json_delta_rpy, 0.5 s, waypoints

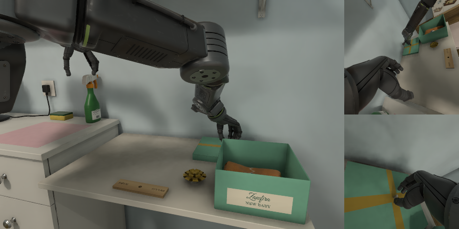R 694 -303 51, 8 -4 -100, 87 -49 9, 20, tips 12 23 105, 18 56 105, 4 56 105, -10 56 102, -23 58 92. L 382 73 312, 0 0 -100, -80 61 0, 59, tips 12 -3 105, 18 -75 106, 3 -75 105, -11 -76 103, -23 -77 91. Base. Camera -58 -512 326, 84 50 -22, 50 -86 -2

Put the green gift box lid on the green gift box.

{"right": {"position": {"x": -0.6, "y": -0.8, "z": -16.9}, "grip": 0.22, "thumb": {"thumb_x": 0.0, "thumb_y": 1.0, "thumb_z": 0.0}, "index": {"index_x": 0.0, "index_y": -1.6, "index_z": 0.0}, "middle": {"middle_x": 0.0, "middle_y": -1.0, "middle_z": 0.0}, "ring": {"ring_x": 0.0, "ring_y": -0.3, "ring_z": 0.0}, "little": {"little_x": 0.0, "little_y": -1.3, "little_z": 0.0}}, "left": {"position": {"x": 0.1, "y": 0.0, "z": -0.1}, "grip": 0.74, "index": {"index_x": -0.1, "index_y": 0.4, "index_z": 0.0}, "middle": {"middle_x": 0.0, "middle_y": -0.2, "middle_z": 0.0}, "ring": {"ring_x": 0.0, "ring_y": 0.4, "ring_z": 0.0}, "little": {"little_x": 0.1, "little_y": -0.4, "little_z": 0.1}}, "base": {"forward": -0.1, "left": 0.0, "turn_left": 0.0}}
